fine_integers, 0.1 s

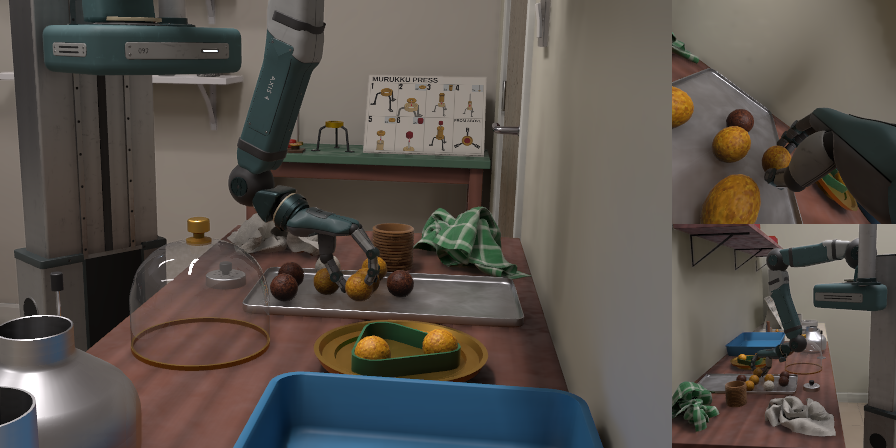R 481 146 48, 40 13 -91, 87 27 42, 36, tips 15 22 124, 21 72 125, 4 73 125. Camera 1352 -769 419, -69 69 -22, 70 71 1
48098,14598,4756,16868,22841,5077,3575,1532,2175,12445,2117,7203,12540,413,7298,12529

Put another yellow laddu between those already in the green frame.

50024,13400,7345,17234,22505,5000,2041,1523,3001,12273,2101,6627,12439,415,6909,12430
